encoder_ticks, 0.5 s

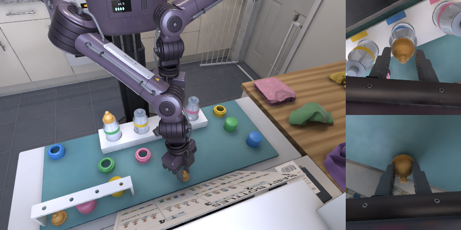R joints 86 -4 -123 49 -49 10 122, 622 26 40, 21 12 -97, -50 86 0, 27. L joints 107 20 -114 112 -68 8 150, 400 48 161, 0 0 -100, 50 87 -1, 39. Torso joints 773. Base. Camera 905 -138 670, -63 26 -73, 35 94 3
3022,2000,647,2607,1495,2158,3433,27,3263,2281,754,3322,1279,2139,3756,39,773,0,0,2048

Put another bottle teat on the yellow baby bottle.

3123,2159,712,2937,1436,2051,3530,24,3333,2357,768,3369,1245,2197,3725,39,774,0,0,2048
